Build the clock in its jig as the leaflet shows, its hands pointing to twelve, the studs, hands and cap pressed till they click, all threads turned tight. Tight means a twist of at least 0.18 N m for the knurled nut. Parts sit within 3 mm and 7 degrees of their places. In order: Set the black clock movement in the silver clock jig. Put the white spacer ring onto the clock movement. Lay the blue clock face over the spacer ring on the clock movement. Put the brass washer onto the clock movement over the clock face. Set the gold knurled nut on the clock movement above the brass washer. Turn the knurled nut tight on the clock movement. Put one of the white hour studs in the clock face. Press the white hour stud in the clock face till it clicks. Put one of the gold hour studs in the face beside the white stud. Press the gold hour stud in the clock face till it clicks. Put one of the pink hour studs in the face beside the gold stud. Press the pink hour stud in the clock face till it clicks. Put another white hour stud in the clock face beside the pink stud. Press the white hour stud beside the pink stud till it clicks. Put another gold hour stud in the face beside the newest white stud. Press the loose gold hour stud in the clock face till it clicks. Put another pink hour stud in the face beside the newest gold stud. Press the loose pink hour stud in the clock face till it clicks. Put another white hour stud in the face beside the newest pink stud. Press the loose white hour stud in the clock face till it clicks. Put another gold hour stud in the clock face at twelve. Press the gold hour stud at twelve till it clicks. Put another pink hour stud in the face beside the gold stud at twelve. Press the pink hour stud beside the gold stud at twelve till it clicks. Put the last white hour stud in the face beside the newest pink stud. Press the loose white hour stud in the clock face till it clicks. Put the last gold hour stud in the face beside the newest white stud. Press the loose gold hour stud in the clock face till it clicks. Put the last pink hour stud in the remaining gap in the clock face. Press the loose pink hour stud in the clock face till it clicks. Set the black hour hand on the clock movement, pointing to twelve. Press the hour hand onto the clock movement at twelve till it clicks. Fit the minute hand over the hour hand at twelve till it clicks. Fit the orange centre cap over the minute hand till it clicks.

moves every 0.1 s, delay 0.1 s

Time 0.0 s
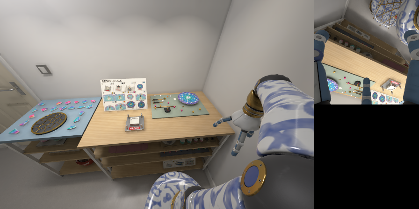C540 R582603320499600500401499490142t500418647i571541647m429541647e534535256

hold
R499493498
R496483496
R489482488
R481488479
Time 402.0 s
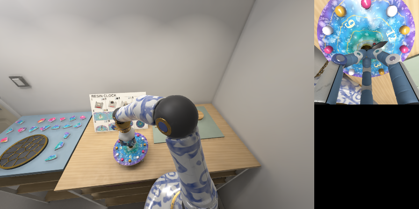C540 R457650339500600501580500560000t500492647i507504646m493505647e509544295

hold
R500504500t500503499m504497498
R500506500i497499499m504496498
R500507500t500504498i496499498
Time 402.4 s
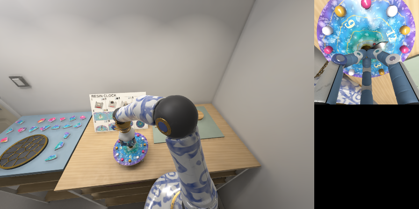C540 R457650339500600501580500560000t500492647i507504646m493504646e509544295

R500508500t500504498
R500509500
R500511500i496498498m505497498
R499512500
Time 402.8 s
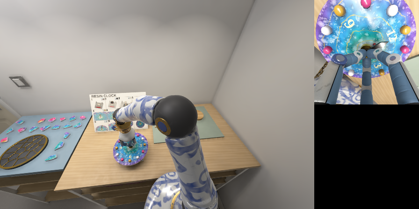C540 R457651339500600501580500560000t500492647i507504646m494504646e509544296

R499514500
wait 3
R500510501
R500506501
R500502500
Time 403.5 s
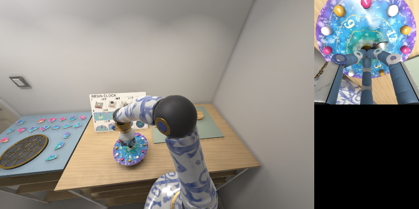C540 R457651339499600501580500560000t500492646i507504645m494504645e509544296

R500499500t500503499i497499499m503498499
Rt500501499i499499499m501499499
R500500500t500499500i500500499m500500499
Ri501501500m500500499
Rt500498500i502501500m499501500
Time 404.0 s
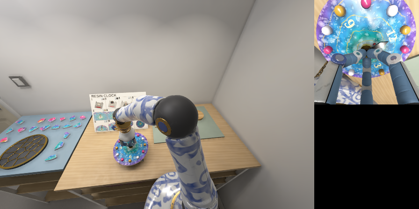C540 R457650339500600500580500560002t500491647i508504646m493505646e510544295

Rt500498500i502501500m498501500
Rt500493500i505503500m495503500
Rm494503500
Ri504503501
hold
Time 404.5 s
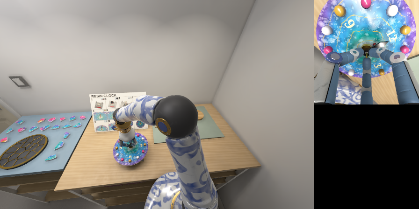C540 R457651339500600500580500560014t500484647i513507646m488507646e510544295

R500499500t500498500i503502501m497502501
R500496500t500496500i504503501m495502501
R500493500t500496500
R500492500
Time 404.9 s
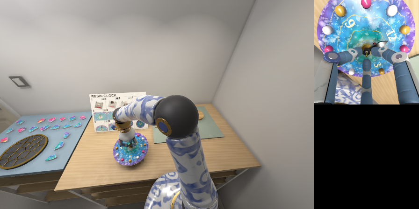C540 R457649339500600500580500560022t500481647i516510647m484509647e510544295

R500493500m499501500
R500495500
hold
hold
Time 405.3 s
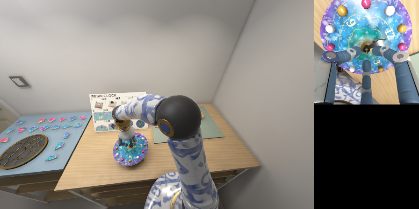C540 R457647339500600500580500560026t500479647i518511647m482510647e511543294

hold
R503490505500495500500
R508481510500487500500
R514486517500474500500
R519497524500463499500
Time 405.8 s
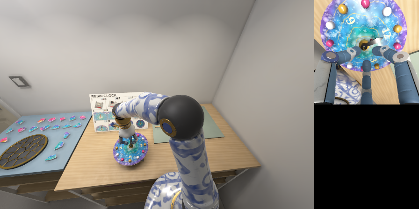C540 R459643341500600500574500567026t500479647i518511647m482511647e512542293

R522504528499457499500
R522505528499456500500
R522505528500457500500
R523505529501456500500
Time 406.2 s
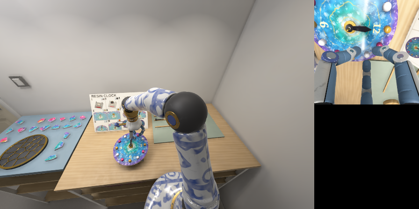C540 R467643351500600499525501597026t500479647i518511647m482511647e516544299

R522505529500456500500
R523505528500456500500
R523505529500456500500
R523505528501455500500
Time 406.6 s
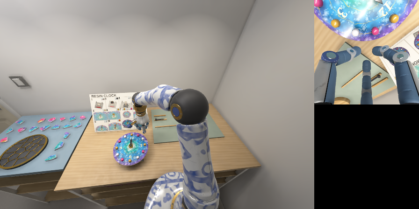C540 R477645364500600499462500592026t500479647i518511647m482511647e520547306

R522506528501455500500
R522505528501456500500
R523505529500456500500
R522506528500456499500
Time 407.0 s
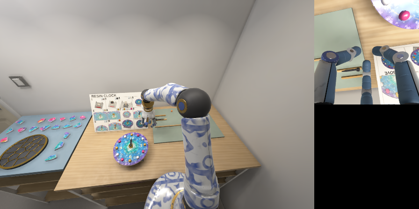C540 R486648376500600500413500550026t500479647i518511647m482511647e527551315

R520507528501456500500
R517507528501457500500
R514509528500457500500e516522523
R510511528500457500500e514525523
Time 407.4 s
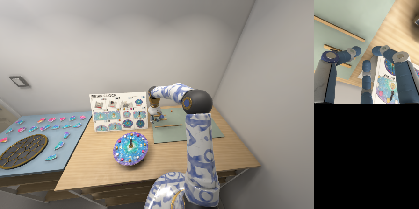C540 R495650388500600500401500487026t500479647i518511647m482511647e533558324

R507514529501456500500
R502515527501456500500
R498517527501456500500
R496518526501459500500
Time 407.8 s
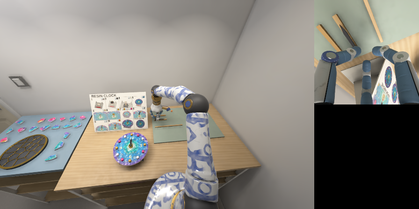C540 R498656400500600499429499430026t500479647i518511647m482511647e537570334

R496512516501474500500
R498504505
R499499500
hold
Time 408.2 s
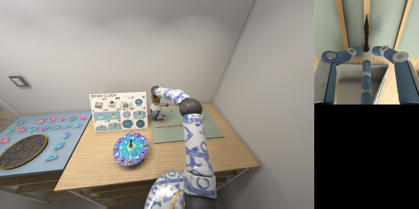C540 R497661407500600499461499408026t500479647i518511647m482511647e536579340

R499501500
R499509500
R499517500
R500518501
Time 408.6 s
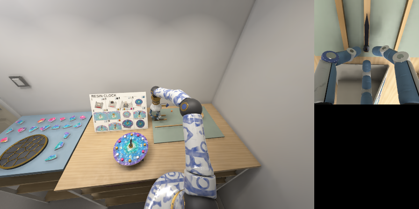C540 R496662408500600500461500408026t500479647i518511647m482511647e536579340

R500513500
R500507500
hold
hold
